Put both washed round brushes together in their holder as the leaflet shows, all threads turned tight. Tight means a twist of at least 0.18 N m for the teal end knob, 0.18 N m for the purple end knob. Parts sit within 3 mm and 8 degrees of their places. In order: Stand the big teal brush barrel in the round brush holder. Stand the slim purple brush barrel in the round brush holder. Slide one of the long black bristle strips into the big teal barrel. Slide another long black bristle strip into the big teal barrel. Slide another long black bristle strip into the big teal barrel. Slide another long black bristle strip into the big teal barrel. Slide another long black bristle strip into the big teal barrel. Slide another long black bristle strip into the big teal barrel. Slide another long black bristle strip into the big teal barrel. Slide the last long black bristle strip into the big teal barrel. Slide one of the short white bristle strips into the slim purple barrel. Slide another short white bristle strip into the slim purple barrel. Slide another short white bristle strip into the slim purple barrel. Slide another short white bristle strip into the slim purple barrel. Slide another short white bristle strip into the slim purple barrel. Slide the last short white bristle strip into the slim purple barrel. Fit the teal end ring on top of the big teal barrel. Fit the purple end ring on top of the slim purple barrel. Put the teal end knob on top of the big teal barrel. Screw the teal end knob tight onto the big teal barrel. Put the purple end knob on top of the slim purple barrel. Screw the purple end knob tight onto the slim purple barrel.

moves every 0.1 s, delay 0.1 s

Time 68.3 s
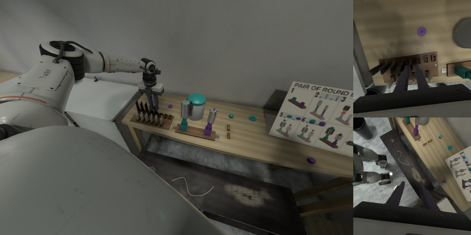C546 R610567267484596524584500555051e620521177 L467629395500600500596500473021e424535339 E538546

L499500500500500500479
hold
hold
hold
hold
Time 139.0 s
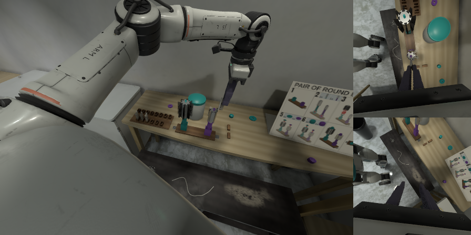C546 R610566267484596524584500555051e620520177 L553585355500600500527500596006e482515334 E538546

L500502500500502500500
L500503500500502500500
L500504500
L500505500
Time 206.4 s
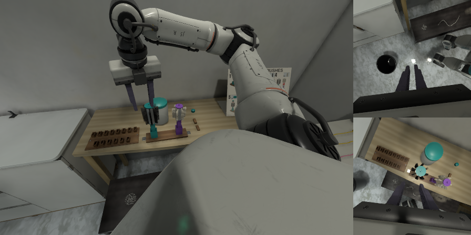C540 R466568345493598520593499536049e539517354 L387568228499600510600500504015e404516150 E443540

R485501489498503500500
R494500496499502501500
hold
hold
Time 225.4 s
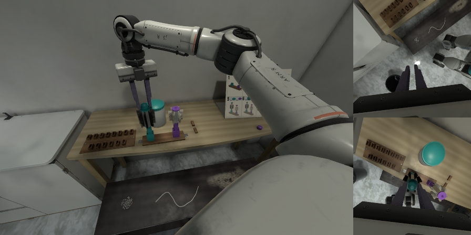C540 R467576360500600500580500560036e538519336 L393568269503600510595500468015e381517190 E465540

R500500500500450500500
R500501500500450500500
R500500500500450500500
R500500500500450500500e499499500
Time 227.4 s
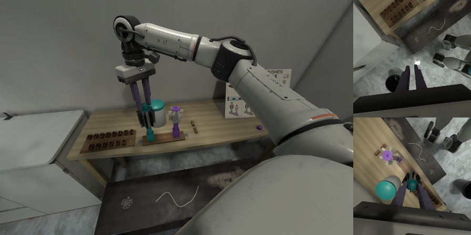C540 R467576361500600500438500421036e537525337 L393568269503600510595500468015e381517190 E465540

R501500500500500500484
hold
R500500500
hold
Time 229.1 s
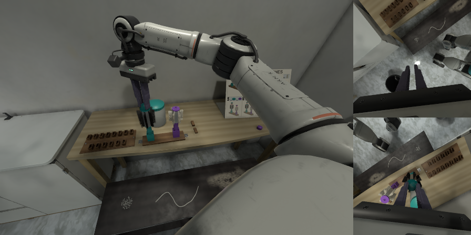C540 R467576360500600500425500566026e537522337 L393568269503600509595500468015e381517190 E465540

R500500500500551500500
R500500500500550500500
R500500500500550500500
R500500500500550500500
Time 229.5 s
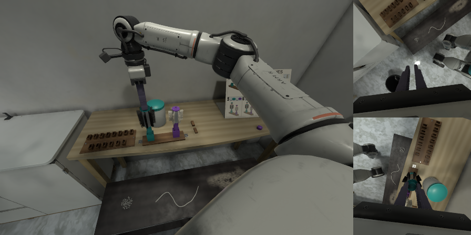C540 R467576361500600500491500600026e537521337 L393568269503600510595500468015e381517190 E465540

R500500500500550501500e502494499
R500500500500550501500
R500501500500550500500
R500501500500551500500
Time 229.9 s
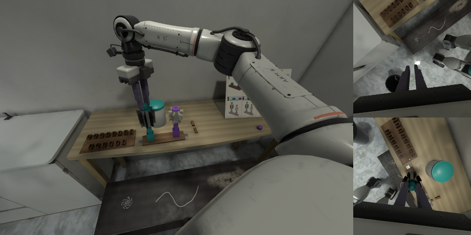C540 R467576361500600500562500578026e537519336 L393568269503600510595500468015e381517190 E465540

R500501500500551500500
R500501500500550500500
R500501500500550500500
R500501500500550500500
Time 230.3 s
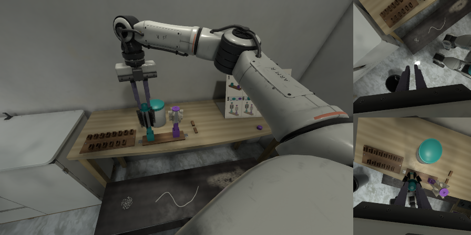C540 R467576361500600500599500514026e537518336 L393568269503600510595500468015e381517190 E465540

R500501500500550500500
R500501500500550500500
R500501500500550500500
R500501500500550500500e501493498
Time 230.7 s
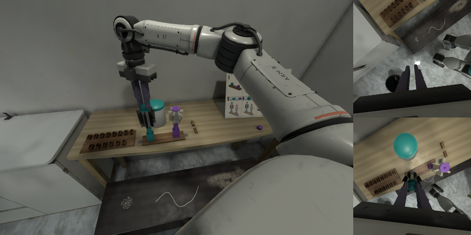C540 R467576361500600500581500442026e537517336 L393568269503600510595500468015e381517190 E465540

R500501500500551500500
R500501500500548500500
R500501500500544500500
R500501500500532500500
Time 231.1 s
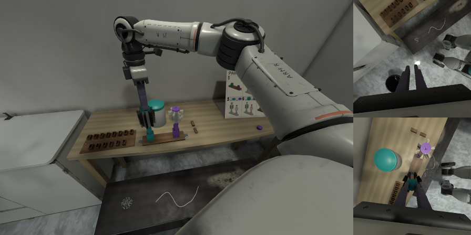C540 R467576361500600500523500403026e537515335 L393568269503600510595500468015e381517190 E465540

R500501500500515500500
hold
hold
R499501500500500500510
hold
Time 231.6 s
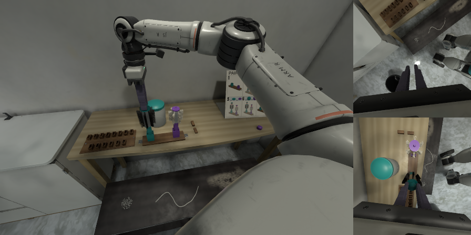C540 R467576361500600500509500400026e537515335 L393568269503600510595500468015e381517190 E465540

hold
hold
R500500500
hold
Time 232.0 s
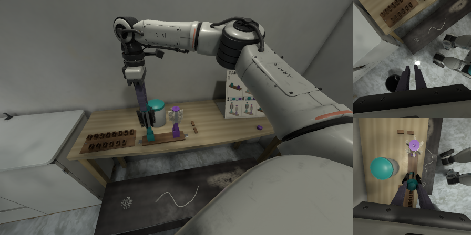C540 R467577360500600500509500400036e537515335 L393568269503600509595500468015e381517190 E465540

R500499500500497500500
R500500500500485500500
R500500500500471500500
R501500500500459500500
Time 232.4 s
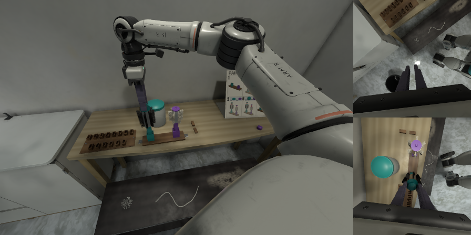C540 R467577360500600500525500403036e537515335 L393568269503600510595500468015e381517190 E465540

R500500500501453500500
R500500500500451500500
R500500501500450500500
R500500501500450500500
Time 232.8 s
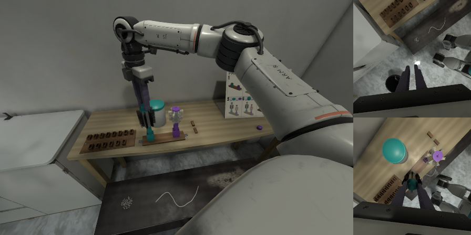C540 R467576361500600500582500442036e537517336 L393568269503600510595500468015e381517190 E465540

R500500500500450500500
R500500500500449500500
R500500500500449500500
R500500500500450500500
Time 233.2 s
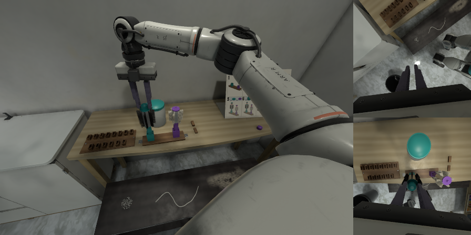C540 R467577361500600500599500515036e537519336 L393568269503600510595500468015e381517190 E465540

R500500500500450500500e501501500
R500500500500450500500
R500500500500450500500
R500501500500450500500
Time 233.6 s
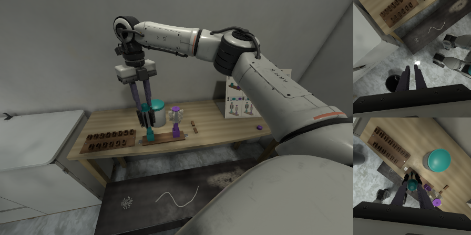C540 R467576361500600500561500579036e537520336 L393568269503600510595500468015e381517190 E465540

R500501500500450500500
R500500500500450500500
R500500500500450500500
R500500500500450500500
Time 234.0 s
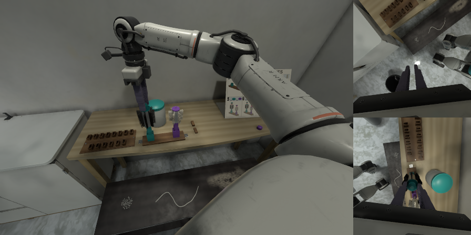C540 R467577361500600500490500600036e537522337 L393568269503600510595500468015e381517190 E465540

R500500500500450500500
R500500500500450500500
R500500500500450500500e500499500
R500500500500450500500
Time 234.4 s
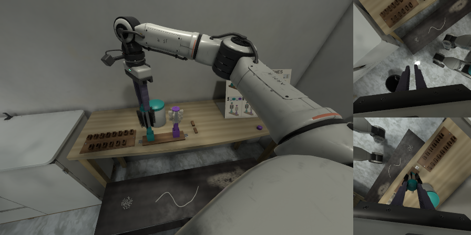C540 R467577361500600500424500565036e537523337 L393568269503600510595500468015e381517190 E465540

R500499500500450500500
R500500500500450500500
R500500500500450500500
R500500500500449499500
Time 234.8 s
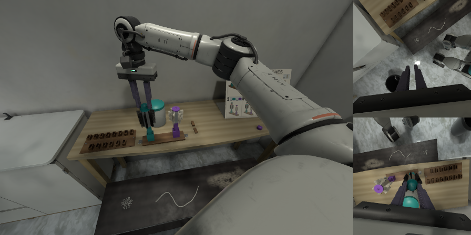C540 R467577361499600500400499495036e537524337 L393568269503600510595500468015e381517190 E465540

R500500500501450499500
R500501500500454500500
R500500500500461500500
R500500500500477500500
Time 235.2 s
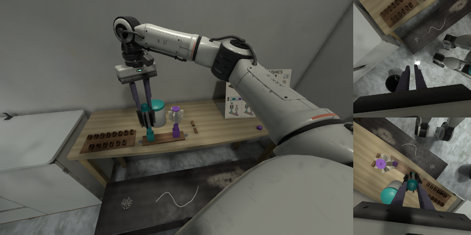C540 R467577361500600500428500431036e537525337 L393568269503600510595500468015e381517190 E465540

R500500500500492500500
R500500500
R500500500500500500484
hold
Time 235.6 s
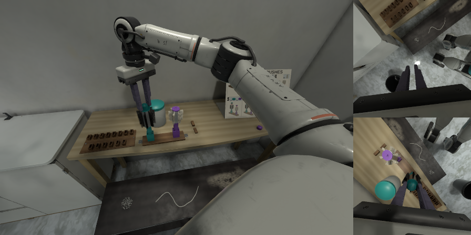C540 R467577361500600500438500422036e537525337 L393568269503600510595500468015e381517190 E465540

hold
hold
R500500500500503500500
R500500500500515500500
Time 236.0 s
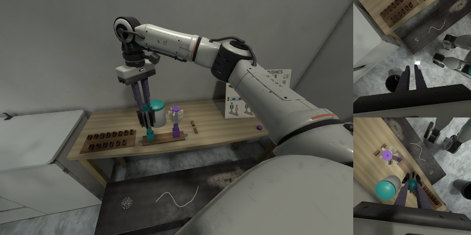C540 R467577360500600500437500422026e537525337 L393568269503600510595500468015e381517190 E465540

R500500500500529500490
R500500500500540500500
R500500500500547500500e501495499
R500500500500550500500
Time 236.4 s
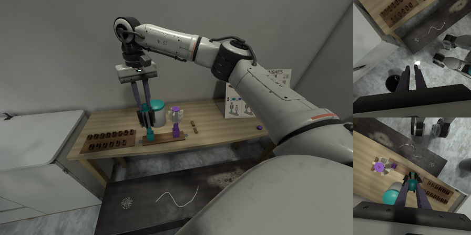C540 R467577360500600500405500468026e537524337 L393568269503600509595500468015e381517190 E465540

R500500500500550500500
R500500500500550500500
R500500500500550500500
R500500500500551500500
